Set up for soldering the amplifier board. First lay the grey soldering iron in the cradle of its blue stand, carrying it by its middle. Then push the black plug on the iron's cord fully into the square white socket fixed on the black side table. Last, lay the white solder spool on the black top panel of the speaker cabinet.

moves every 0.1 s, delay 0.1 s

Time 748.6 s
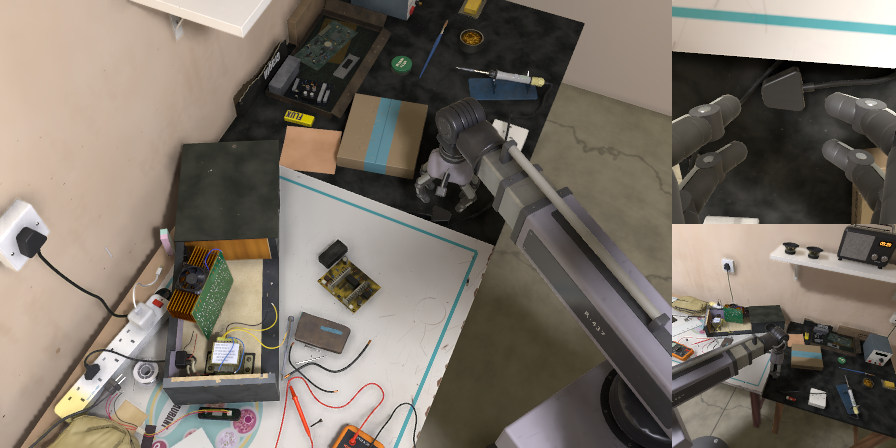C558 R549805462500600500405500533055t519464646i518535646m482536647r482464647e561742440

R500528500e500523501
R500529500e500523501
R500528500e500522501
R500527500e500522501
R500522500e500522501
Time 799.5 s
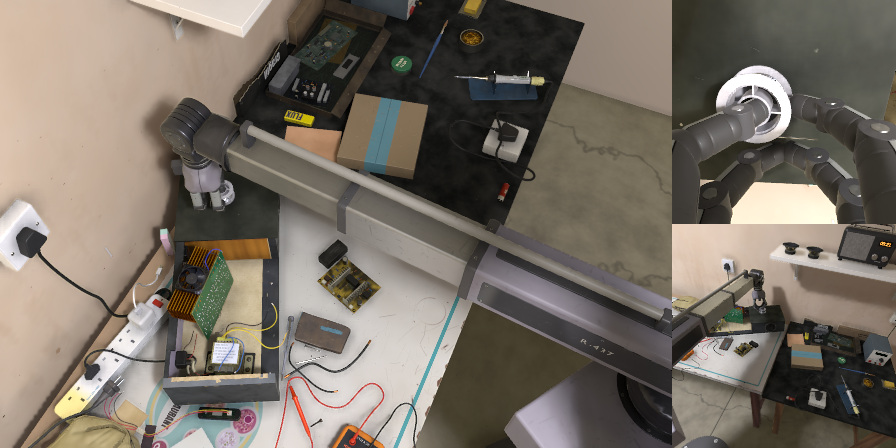C558 R429783447499600507506507400008t518486646i518510646m482504646r482494645e451722431

R500503500
R500504500
R500504500
R500504500
R500504500
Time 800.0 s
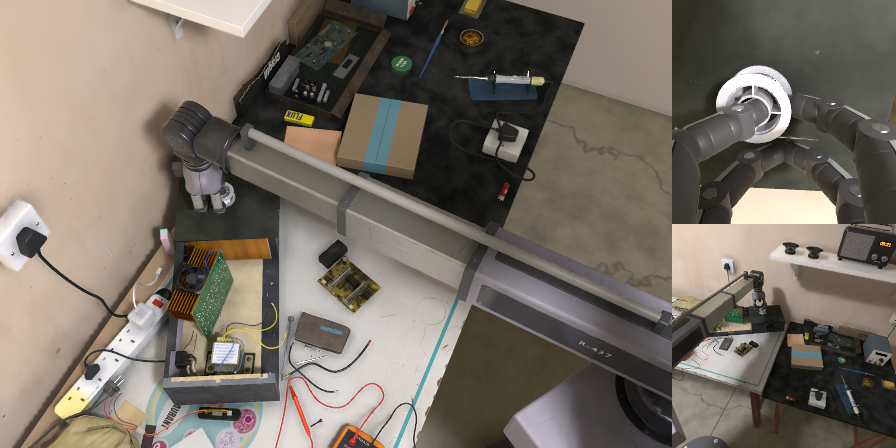C558 R429785447499600507506507400008t518486646i518510646m482504646r482494645e451724431

R500504500
R500499500e500499500
hold
hold
hold
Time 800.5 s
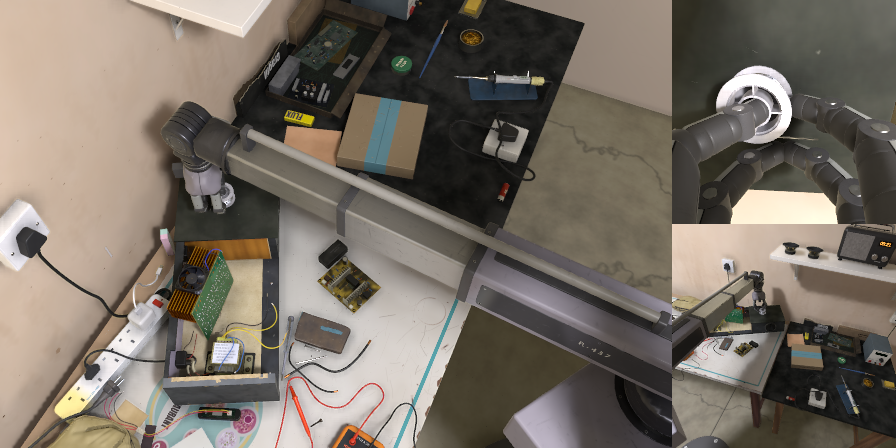C558 R429786447500600507506507400008t518487645i518510646m482504646r482494645e451724431

hold
Rt500515493i500480490m500479488r500520489
R500500500t500505498i500493497m500493497r500506497
Rt500499500i500501500m500502500r500498500
Rt500499500m500503500r500498500
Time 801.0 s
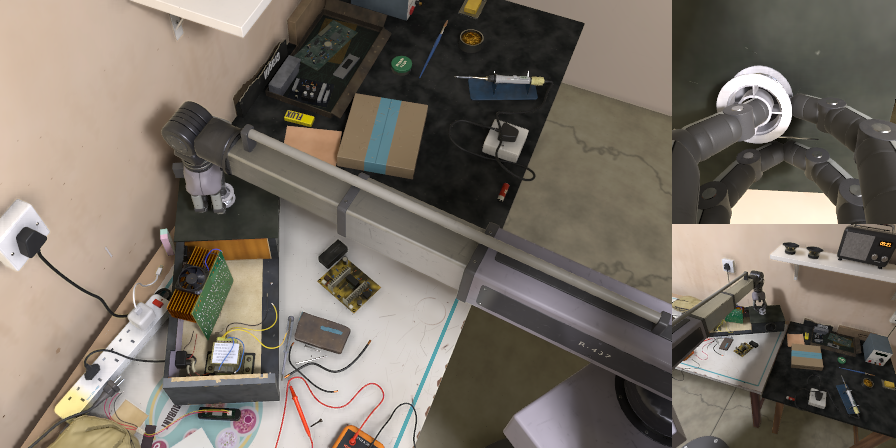C558 R429786447499600507506507400010t518486646i518511646m482505646r482493646e451724431

Rt500498500i500501500m500503500r500497500
Rt500498500i500502500m500503500r500497500
Rt500494500i500506500m500507500r500493500
Rt500491500i500508500m500513500r500489500
Rt501491500
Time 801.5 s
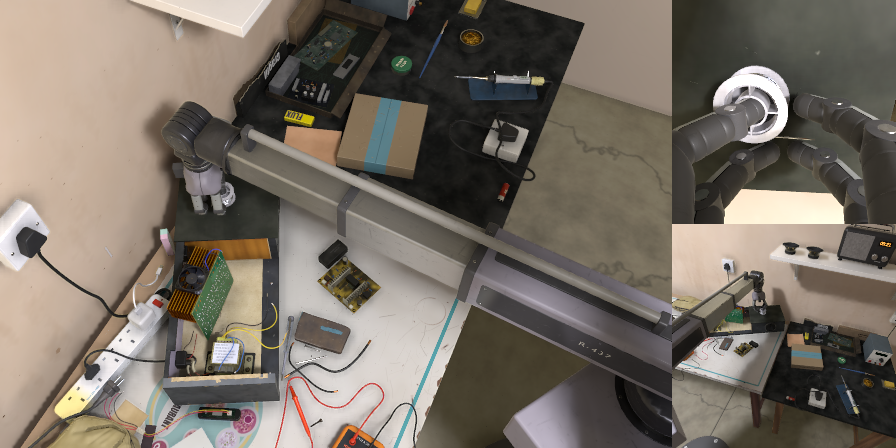C558 R429786447499600507506507400020t518480646i518516646m482511646r482487646e451724431

Rt501494501r500493501
Rt500499501
Rr500499500
Rt500502500
Rt500502500
hold
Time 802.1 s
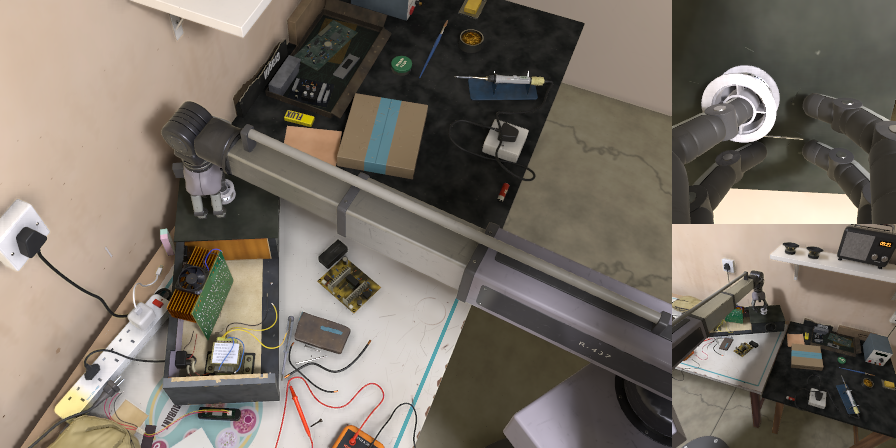C558 R429786447499600507506507400031t518474647i518521646m482521646r482479646e451724431

Rr500500501
hold
hold
R500495500e500495500
R500487500e500487500
R500479500e500481500
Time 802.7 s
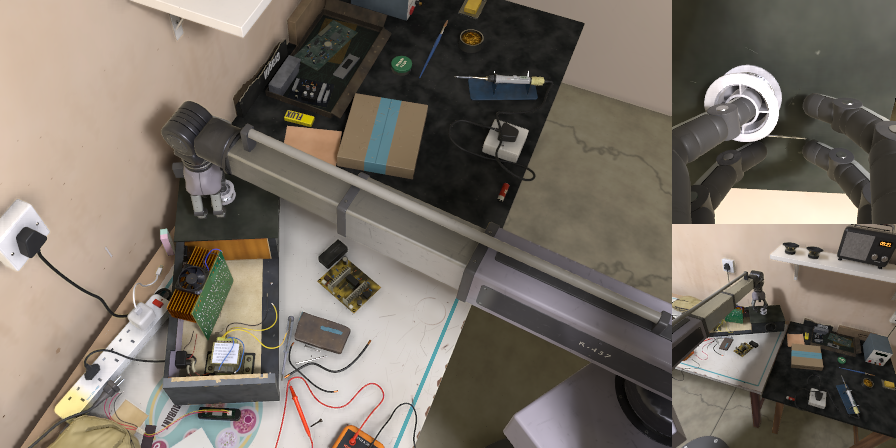C558 R429785447499600507506507400029t518476647i518521646m482521646r482479647e451724431

R500474500t500501500e500478499
R500472500t500502500e500477499
R500473500t500503500e500478499
R500477500e500478500
R500486500e500486501
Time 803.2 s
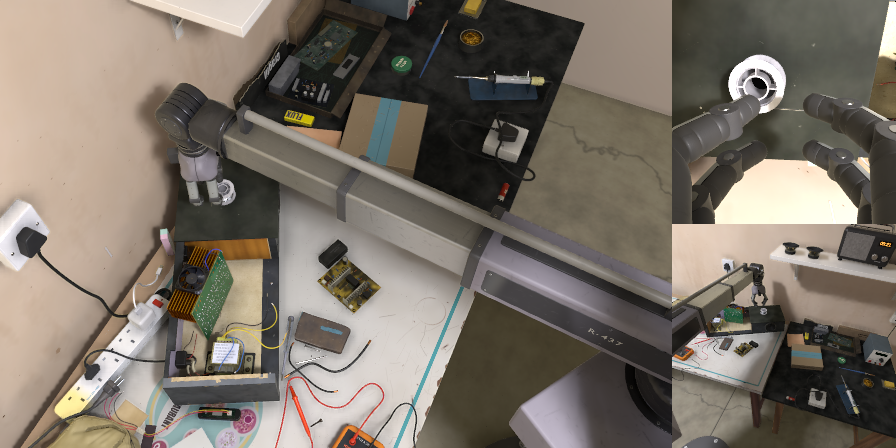C558 R429773447499600507506507400027t518478647i518521646m482521646r482479647e451712431

hold
hold
hold
hold
hold
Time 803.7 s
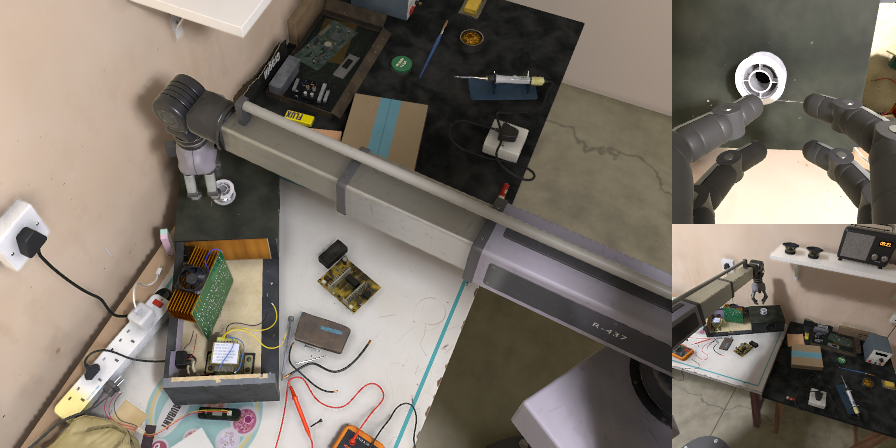C558 R429770447499600507506507400026t518479647i518521646m482521646r482479647e451708431

hold
hold
hold
hold
hold
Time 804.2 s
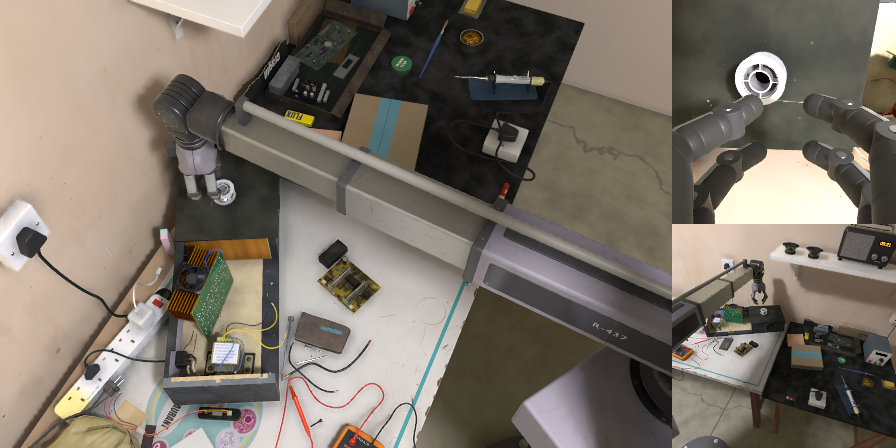C558 R429770447499600507506507400026t518479647i518521646m482521646r482479647e451708431

hold
hold
hold
hold
hold
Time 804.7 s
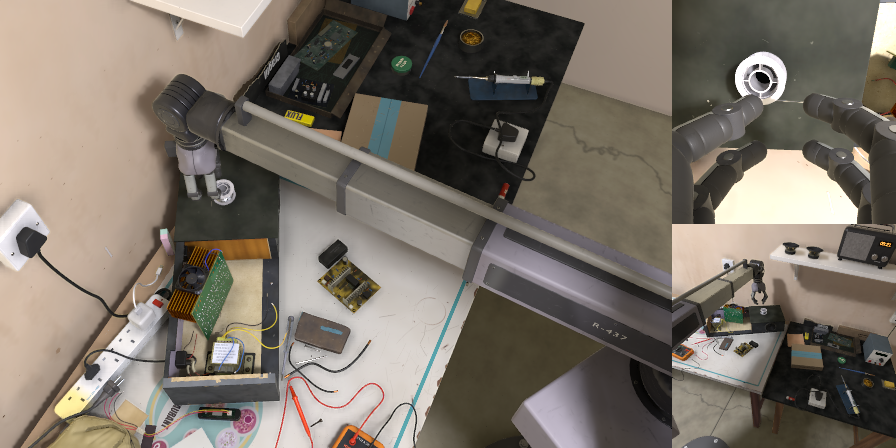C558 R429770447499600507506507400026t518479647i518521646m482521646r482479647e451708431

done
